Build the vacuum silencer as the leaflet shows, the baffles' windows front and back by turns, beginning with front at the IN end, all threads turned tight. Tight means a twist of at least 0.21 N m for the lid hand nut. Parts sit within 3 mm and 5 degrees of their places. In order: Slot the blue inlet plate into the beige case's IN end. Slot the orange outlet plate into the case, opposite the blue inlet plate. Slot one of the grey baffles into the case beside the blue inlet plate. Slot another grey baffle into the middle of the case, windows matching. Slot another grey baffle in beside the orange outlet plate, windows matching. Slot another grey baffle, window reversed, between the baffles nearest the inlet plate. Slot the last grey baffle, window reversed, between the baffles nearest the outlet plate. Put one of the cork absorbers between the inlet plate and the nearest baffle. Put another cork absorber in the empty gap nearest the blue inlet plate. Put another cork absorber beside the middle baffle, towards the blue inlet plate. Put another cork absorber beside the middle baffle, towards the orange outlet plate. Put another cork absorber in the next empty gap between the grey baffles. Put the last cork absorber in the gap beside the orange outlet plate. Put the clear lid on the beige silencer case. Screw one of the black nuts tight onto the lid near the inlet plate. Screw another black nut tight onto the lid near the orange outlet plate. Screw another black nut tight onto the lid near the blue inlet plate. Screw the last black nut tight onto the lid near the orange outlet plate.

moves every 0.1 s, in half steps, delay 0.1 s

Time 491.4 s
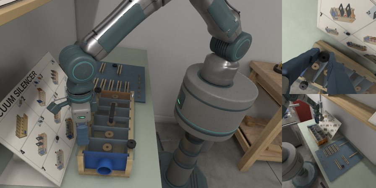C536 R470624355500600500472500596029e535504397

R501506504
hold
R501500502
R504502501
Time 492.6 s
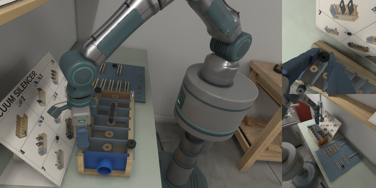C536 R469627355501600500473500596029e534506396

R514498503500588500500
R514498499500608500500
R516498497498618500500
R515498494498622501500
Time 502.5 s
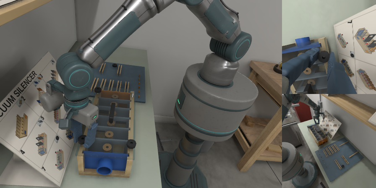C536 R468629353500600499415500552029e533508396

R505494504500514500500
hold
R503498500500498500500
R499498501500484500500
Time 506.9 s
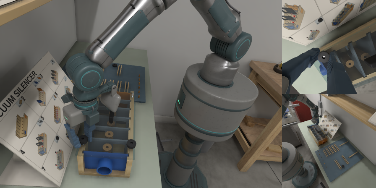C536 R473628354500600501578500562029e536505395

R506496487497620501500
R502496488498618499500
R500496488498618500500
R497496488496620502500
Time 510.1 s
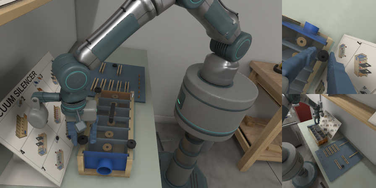C536 R467628350501600500404501472038e533510394

R514498488500376500500
R516496492500376500500
R519496494500378500500
R521496497500378500500
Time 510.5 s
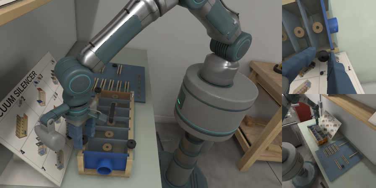C536 R469628348500600500461500408038e534510393

R521496500500378500500
R518496505500378500500
R517496509500378500500
R518498514503378499500
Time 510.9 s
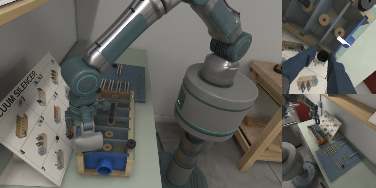C536 R473628348500600500546500411038e536507392

R514498515503378499500
R511498517500376500500
R505496520500376500500
R503496522500378500500
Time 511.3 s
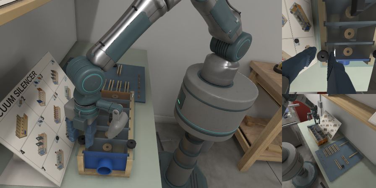C536 R475628351500600500598500480038e537505394

R500496520502378500500
R498498518502378500500
R492498516502378501500
R489496514500378500500
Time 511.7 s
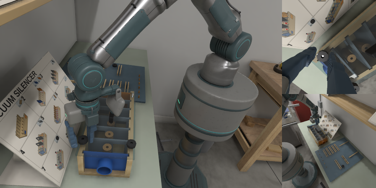C536 R474628354500600500578500563038e537504395

R486496511500376500500
R485496507500380500500
R489498499501402502500
R494498497500430502485
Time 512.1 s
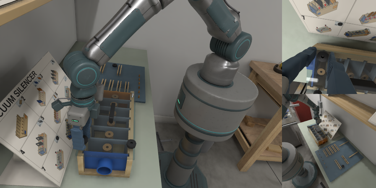C536 R471628356501600500503500600038e535505397

R498496496500462500500
R500494500500486500500
hold
hold
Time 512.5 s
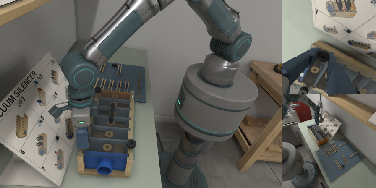C536 R470629355501600500479500598030e534506396

hold
R504494501500528502490
R508494500500556502500
R514494500500586500500
R516496498498606500500
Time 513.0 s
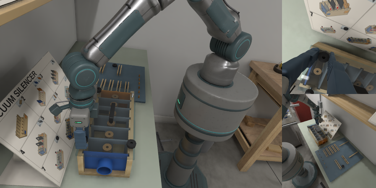C536 R471629355500600500498500600029e535506396

R516494496498618500500
R514494493497620499500
R512494490497620499500
R509494489497620500500
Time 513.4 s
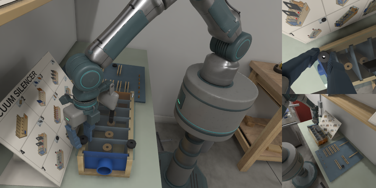C536 R473629354500600501571500571029e536505395

R506494487497620501500
R502494488497620501500
R500494488496620501500
R497494488496620502500
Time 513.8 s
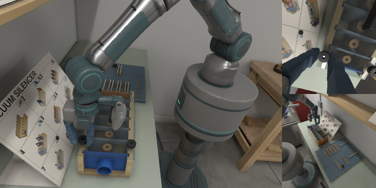C536 R474629351500600501600500492029e536506394

R495494491498620501500
R492494493498620501500
R490494495498620501500
R488494499499620502500
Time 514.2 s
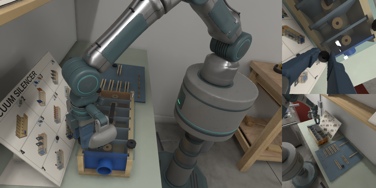C536 R473629349501600501559500419029e536507393

R488494501499620502500
R489494506500620502500
R490494508500620502500
R491494512500620502500
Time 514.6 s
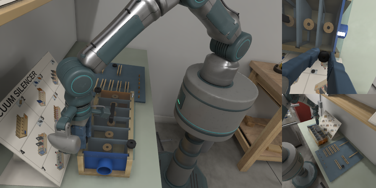C536 R470629348501600500477500403029e534509393

R493494514501620502500
R495494516501620502500
R499494517499620502500
R501494519499620502500
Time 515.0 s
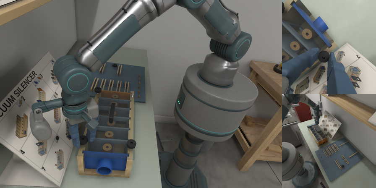C536 R467629350501600500411501455029e533510394

R505494518500620500500
R507494518502616500500
R509494515500598500500
R509494512500574500510
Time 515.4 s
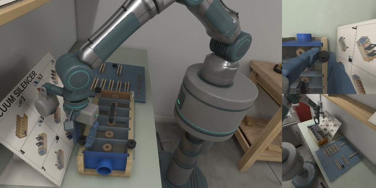C536 R467629353500600500407500538029e533509395

R509494506502540499509
R506494505502514499500
hold
R504496502499496499500
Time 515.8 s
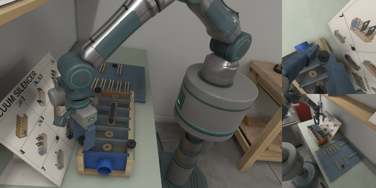C536 R468628354500600500426500567038e534508396

R500496503500486500500
R496496501500468500500
R495498497500436500500
R496498491500406500500
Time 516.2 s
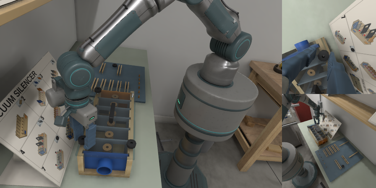C536 R467628354500600500419500559038e533508396

R497498486500390500500
R502498485500386500500
R505498486500386500500
R510496487500388500500
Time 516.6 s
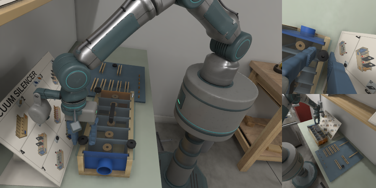C536 R466628351501600500401501490038e533510394

R513496487500388500500
R515496490499386502500
R515496492499386502500
R518496497500388500500
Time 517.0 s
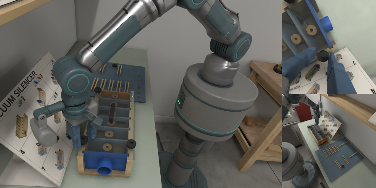C536 R468628348500600500439500420038e534510393

R519496498500388500500
R519498502500388500500
R520496505500386500500
R519496509502386500500
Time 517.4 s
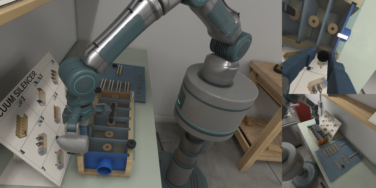C536 R471628347500600500516500401038e535508392

R517496511502388501500
R513498513501388498500
R509498517501388499500
R506496520500388500500
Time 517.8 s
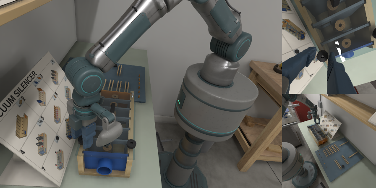C536 R475628349500600500583500444038e537506393

R506496519500386500500
R503496518500390500500
R498498512502410500500
R492498508502434500484
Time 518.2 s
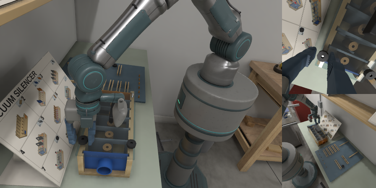C536 R475628353500600500598500521038e537504395

R494498504500464500500
hold
hold
hold
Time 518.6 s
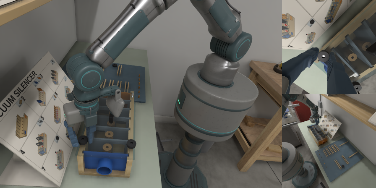C536 R474628353501600500586500551031e536505395

hold
R501496498499526502500
R502496497499554502500
R502496492499584502500
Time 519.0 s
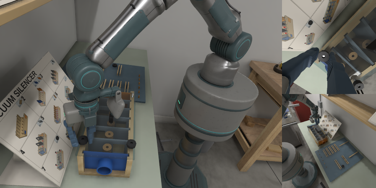C536 R474628353501600500591499541031e536505395

R502496490499604502500
R498496489500616502500
R496496490500618502500
R494496491498618502500
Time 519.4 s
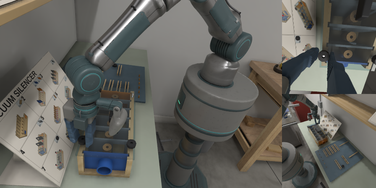C536 R474628350500600501595500469031e536506394

R491496495498616501500
R490496497498616501500
R489496500499618501500
R489496503499618502500
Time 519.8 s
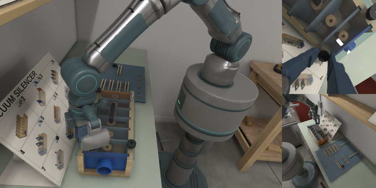C536 R472628348501600500543500410031e536507393

R489496507499618502500
R489496509500616502500
R491496511500616500500
R494496514500618500500
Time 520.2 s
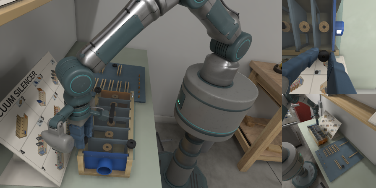C536 R469628348500600500463500407031e534509393

R495496516500618500500
R497496518501616502500
R501496518502614501500
R502496517500598500500
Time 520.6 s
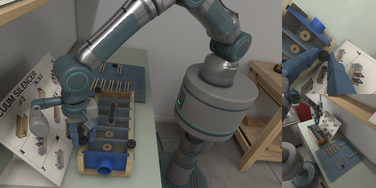C536 R467628350500600500407500464031e533510394

R506496514500574500500
R507496509500542500500
R506496502
hold
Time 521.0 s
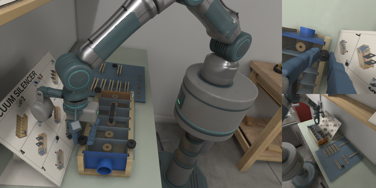C536 R467628352500600500400500506029e533509395

hold
R504496502500516500490
R504496504500532500500
R504496506500546500500
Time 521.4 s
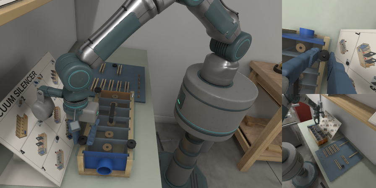C536 R467628352500600500401500512029e533509395

R505496507500550498500
R505496505500534498500
R505496503500516500500
hold
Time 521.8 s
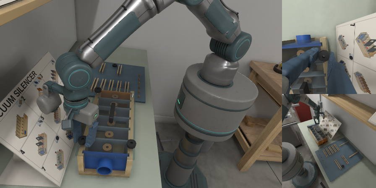C536 R467628353500600500407500537030e533509395

hold
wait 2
R505496502500516500500
R506496504500530500500
R508496508500544500500
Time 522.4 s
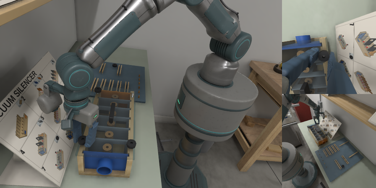C536 R467628353500600500408500540030e533508395

R509496509499548498500
R510496505501534497500
R507496502500516497500
R506496501
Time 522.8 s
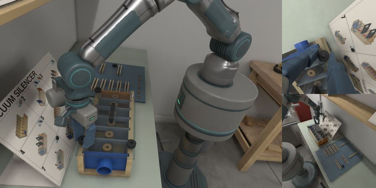C536 R468628354500600500423500563031e533508396

hold
R506496501500500500510
R506496501500500500507
hold
hold
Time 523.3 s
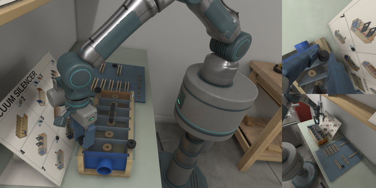C536 R468628354500600500424500565034e533508396

hold
R501496502500490500500
R498496501500472500500
R495496497500444500500
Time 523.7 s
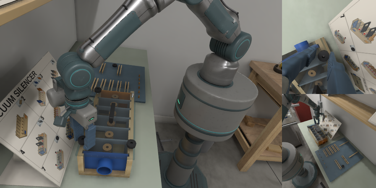C536 R468628354500600500422500563038e533508396

R495496493500422500500
R500498491500426500500
R506498494500444500484
R507496496498468500500
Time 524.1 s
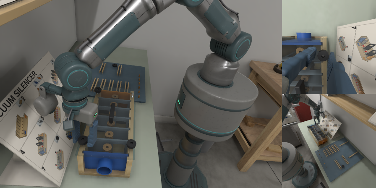C536 R467628352500600501402500522038e533509395

R506496499
hold
R506496502500502500500
R506496502500516500500
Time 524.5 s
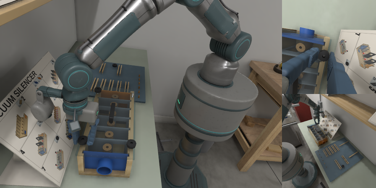C536 R467628352500600500400500508030e533509395

R506496504500532500500
R507496507500546498500
R506496509500552498490
R506496509500538500500
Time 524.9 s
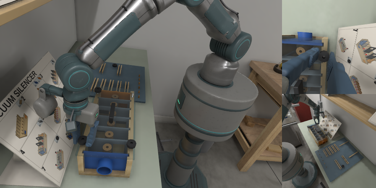C536 R467628352500600500403500526029e533509395

R506496506500518500490
hold
R505496502
hold
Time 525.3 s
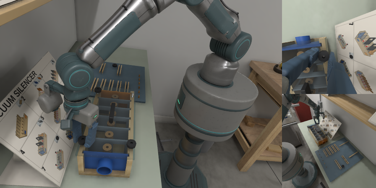C536 R467628353500600500408500540030e533508395

hold
R505496502499504498514
hold
hold
hold
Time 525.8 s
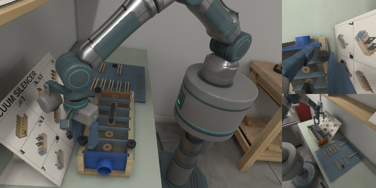C536 R467628353500600500409500541044e533508395

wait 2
R502484504
R501466506
R500438509500500500500
R501424517500496500500
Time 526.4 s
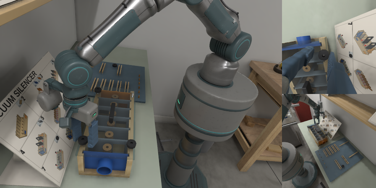C536 R467626353500600500409500541044e534507396

R502432540500488500500
R506454569500480500500
R508476602500470500500
R511490623500462500500
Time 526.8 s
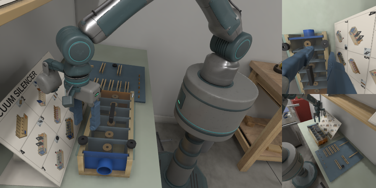C536 R467613361500600500406500534044e537498402

R513496634502456499500
R511498636502456500500
R510498638502456500500
R511498638502456500500
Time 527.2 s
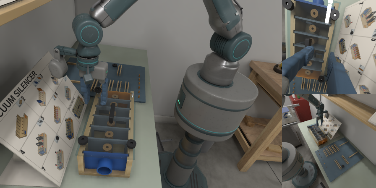C536 R469612387500600500400500505044e539489416

R512496637502456500500
R511496636502456500500
R513498637502456500500
R510498638502456501500
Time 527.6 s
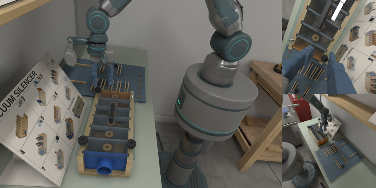C536 R471612415500600500404500473044e541484430

R512498637503456499500
R510496638503456499500
R511496638503456499500
R510498638500456500500
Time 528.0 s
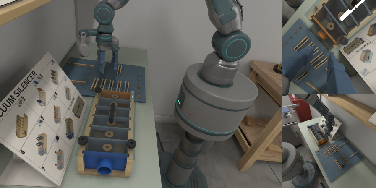C536 R473612443500600500417500444044e542481443

R511498638500456500500
R510498637503456500500
R511496635503456500500
R512498634503456500500
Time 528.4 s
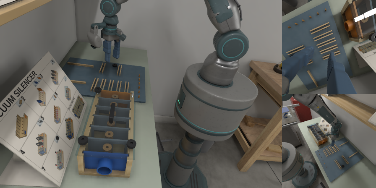C536 R475612471500600499439499421044e543482457

R512498637503458501500
R512500637504456498500
R510504636504456498500
R509516630502458499500
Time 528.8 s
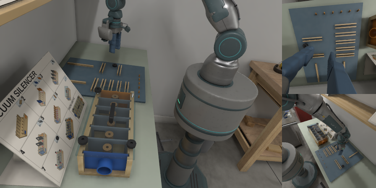C536 R477612500500600499466499406044e543485471

R509542613502462501500
R509570594502468500500
R505598560502480500500
R502612532502490500500
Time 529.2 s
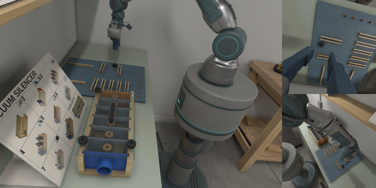C536 R479621524500600499493499400044e541495485

R500604510
R500580500504498502500
R502550496
R502526496
